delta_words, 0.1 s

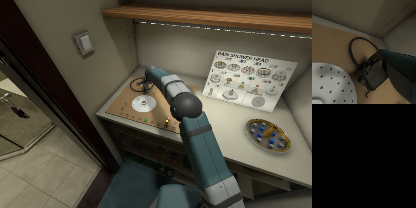R -71 570 687, 2 100 -5, -34 5 94, 0, tips 18 37 105, 19 53 107, 7 44 67. Base. Camera 581, 0 72 70, 100 0 0

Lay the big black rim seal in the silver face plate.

R up 2 tipaway 0t502514491i503487491m500500497
